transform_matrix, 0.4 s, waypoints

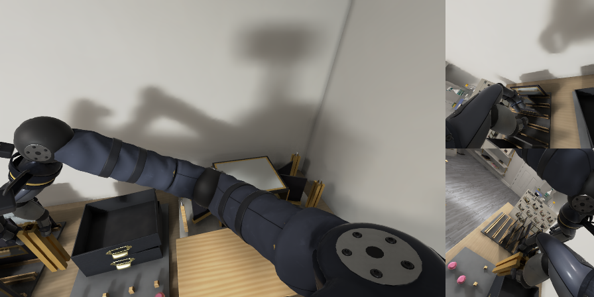R 539 60 324, 0 0 -100, 50 87 0, 22, tips 15 27 124, 24 64 125, 7 64 126, -10 42 56, -22 41 51. L 701 128 309, 5 2 -100, -99 -10 -6, 17, tips 15 -31 125, 24 -63 126, 6 -63 126, -10 -40 66, -22 -39 59. Base. Head -43 35. Camera 115 -58 688, 60 -56 -57, -68 -73 0
right matrix: -0.865 0.501 0.005 0.539 0.501 0.865 -0.003 0.060 -0.006 0.000 -1.000 0.324; gripper: 0.022; thumb: 0.015 0.027 0.124; index: 0.024 0.064 0.125; middle: 0.007 0.064 0.126; ring: -0.010 0.042 0.056; little: -0.022 0.041 0.051
left matrix: 0.103 -0.993 0.054 0.701 -0.995 -0.103 0.017 0.128 -0.012 -0.056 -0.998 0.309; gripper: 0.017; thumb: 0.015 -0.031 0.125; index: 0.024 -0.063 0.126; middle: 0.006 -0.063 0.126; ring: -0.010 -0.040 0.066; little: -0.022 -0.039 0.059
base: 0.000 0.000 0.000
head: -0.751 0.610

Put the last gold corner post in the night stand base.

right matrix: -0.861 0.509 -0.002 0.530 0.509 0.861 0.003 -0.082 0.003 0.002 -1.000 0.335; gripper: 0.007; thumb: 0.017 0.048 0.117; index: 0.022 0.052 0.122; middle: 0.006 0.053 0.121; ring: -0.011 0.042 0.057; little: -0.021 0.041 0.051
left matrix: 0.103 -0.993 0.055 0.702 -0.995 -0.102 0.019 0.126 -0.014 -0.056 -0.998 0.310; middle: 0.006 -0.064 0.126; little: -0.022 -0.039 0.060
